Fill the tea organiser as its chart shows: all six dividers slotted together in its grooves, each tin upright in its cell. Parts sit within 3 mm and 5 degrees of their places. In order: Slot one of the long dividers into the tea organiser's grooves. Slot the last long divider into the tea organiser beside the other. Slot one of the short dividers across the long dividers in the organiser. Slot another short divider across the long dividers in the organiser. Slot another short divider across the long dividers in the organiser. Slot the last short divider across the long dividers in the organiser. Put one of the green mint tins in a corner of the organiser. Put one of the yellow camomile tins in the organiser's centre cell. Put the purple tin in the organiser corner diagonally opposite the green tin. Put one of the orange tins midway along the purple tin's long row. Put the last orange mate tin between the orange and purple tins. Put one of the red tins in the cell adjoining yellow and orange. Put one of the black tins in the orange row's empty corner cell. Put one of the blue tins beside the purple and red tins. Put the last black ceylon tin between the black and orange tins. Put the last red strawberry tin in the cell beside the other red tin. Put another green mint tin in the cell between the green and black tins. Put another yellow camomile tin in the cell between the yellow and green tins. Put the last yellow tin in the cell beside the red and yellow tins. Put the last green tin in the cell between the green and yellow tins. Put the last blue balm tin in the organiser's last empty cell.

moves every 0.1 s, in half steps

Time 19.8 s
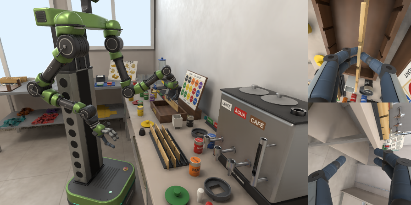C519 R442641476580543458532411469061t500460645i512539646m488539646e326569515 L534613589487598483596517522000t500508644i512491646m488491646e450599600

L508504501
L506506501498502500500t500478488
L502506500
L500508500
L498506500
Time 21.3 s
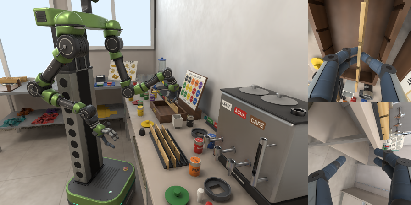C519 R443641476580543458532411469061t500460645i512539646m488539646e326569515 L536618589486598484596518521000t500508645i512491646m488491646e450599600

L498512498502500500500
L498512498
L500512500
L500514500
L500514500
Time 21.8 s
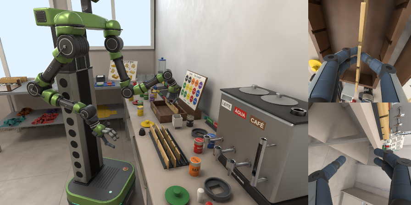C519 R443641476580543458532411469061t500460645i512539646m488539646e326569515 L536621589485598485596517521000t500508645i512491646m488491646e449599600

L498514500
L498512500
L498512500
L500512500
L500512500
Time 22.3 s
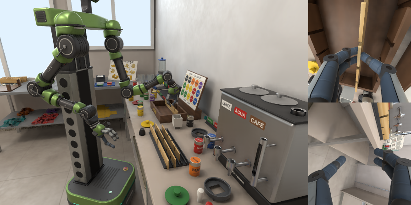C519 R442641476580543458532411469061t500460645i512539646m488539646e326569515 L536624589485598485596517521000t500508645i512491646m488491646e447599601

L500514500
L498514500
R500500500 L498514500
L498514498
L500512498
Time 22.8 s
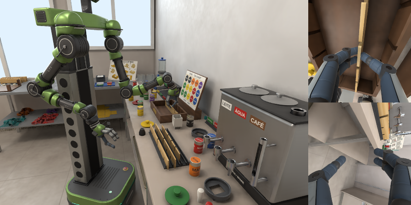C519 R443641476580543458532411469061t500460645i512539646m488539646e326569515 L535628589485598485596518521000t500508645i512492646m488491646e446600601

L500510500
L500506500
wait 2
L500506500t500481491i500518491m500519491
L500508500t500492497i500508497m500508497
L498506500t500501500i500499500m500499500
L498504500t500502500i500498500m500498500
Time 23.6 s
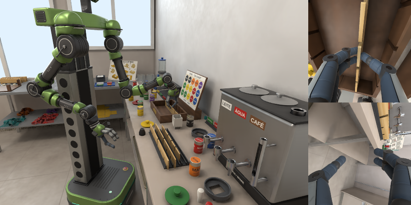C519 R442641476580543458532411469061t500460645i512539646m488539646e326569515 L536628589486598485596517521002t500509645i512490646m488490646e446600601

L498502500t500503500i500498500m500498500
L500496500t500503500i500497500m500497500
L500492500
L500488500t500502500
L498480500t500502500
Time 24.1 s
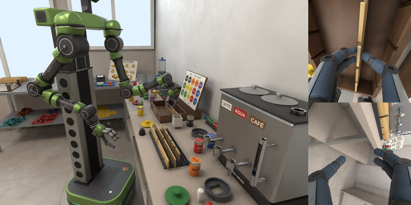C519 R443641476580543458532411469061t500460645i512539646m488539646e326569515 L536628589485598485596517521009t500513645i512487646m488487647e446600601

L498466498t500502500i500499500m500499500
L499438490
L496416474
L493422440
L490442404500500502500
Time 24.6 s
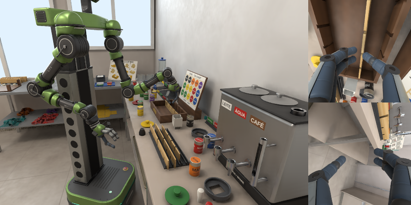C519 R443641477580543458532411469061t500460645i512539646m488539646e326569515 L535615585486598485596517521012t500515645i512486646m488486647e451598599

L487470379
L485488369
L485500367
L485504367500500502500
L485506367
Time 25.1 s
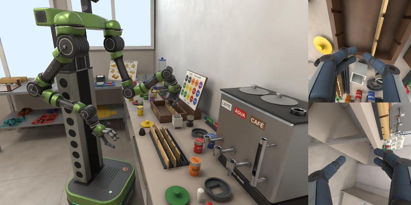C519 R443641476580543458532411469061t500460645i512539646m488539646e326569515 L533612557485598486596518521012t500515645i512486646m488486647e455597590

L485506367
L483506367
L485504367498500500500
L485504367
L485504367498500502500
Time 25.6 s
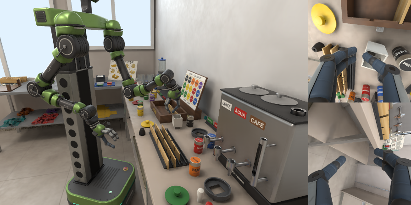C519 R443641476580543458532411469061t500460645i512539646m488539646e326569515 L530614528484598486596519521012t500515645i512486646m488486647e459593578

L485504367
L485504367
L485504367
L483504369
L483504369498498500500
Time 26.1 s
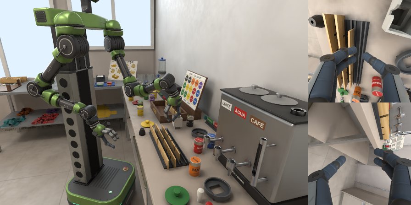C519 R443641476580543458532411469061t500460645i512539646m488539646e326569515 L527615498483597486596520521012t500515645i512486646m488486647e464584562

L483504369
L486508375
L486514389498500500500
L489524421
L493530454
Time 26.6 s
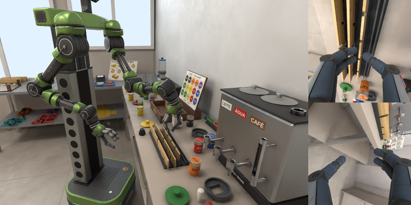C519 R443641476580543458532411469061t500460645i512539646m488539646e326569515 L524618472482597486595521522012t500515645i512486646m488486647e467571546

L497524482
L499510496
L498502500500500500500
hold
hold
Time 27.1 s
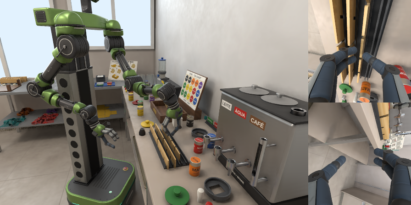C519 R443641476580543458532411469061t500460645i512539646m488539646e326569515 L523621469482597485595521522012t500515645i512486646m488486647e467569544

hold
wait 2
L499498506
hold
L499498506
hold
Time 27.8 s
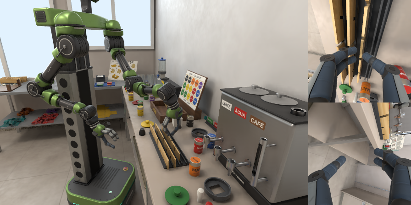C519 R443641476580543458532411469061t500460645i512539646m488539646e326569515 L523621470482597486595521522012t500515645i512486646m488486647e467570544

hold
hold
L498510502
L500524502
L500532502498500500500
L500532502
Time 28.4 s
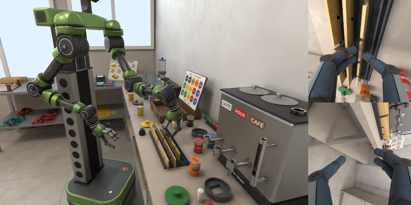C519 R443641476580543458532411469061t500460645i512539646m488539646e326569515 L524625470482597485595521521012t500515645i512486646m488486647e467570545

L500526502
L500520502
L500510502
hold
hold
hold
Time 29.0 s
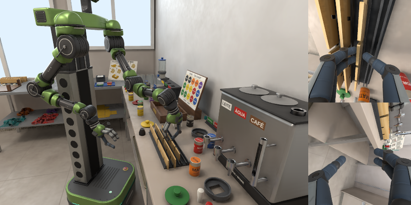C519 R443641476580543458532411469061t500460645i512539646m488539646e326569515 L524629470482597485595521521012t500515645i512486646m488486647e467570545

Lt500496500i500505500m500505500
hold
Lt500496500i500505500m500505500
Lt500496500i500505500m500505500
Lt500501500i500505500m500505500
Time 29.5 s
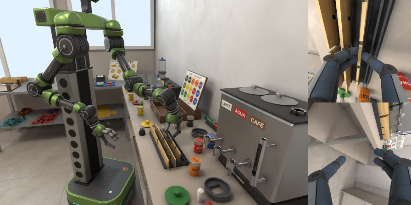C519 R443641476580543458532411469061t500460645i512539646m488539646e326569515 L524629470482597485595521521003t500511646i512491647m488491647e467570545

Lt500492496i500507497m500507497
Lt500482491i500513493m500513493
Lt500474485i500518490m500518490
L498490502t500476486
L498474502
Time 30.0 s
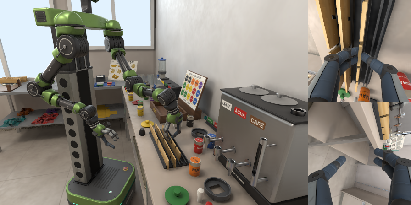C519 R443641476580543458532411469061t500460645i512539646m488539646e326569515 L524628470482597485595521522000t500509644i512492646m488492646e467570545

L498456502t500477487i500518490m500519490
L498444502
L499430510
L499414522
L497416551
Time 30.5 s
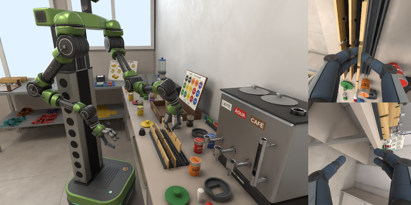C519 R443641476580543458532411469061t500460645i512539646m488539646e326569515 L524614472482597485595521521000t500509644i512492646m488492646e467570545

L494432586500500498500
L494460614
L492480628
L493492634
L493498636500500500500
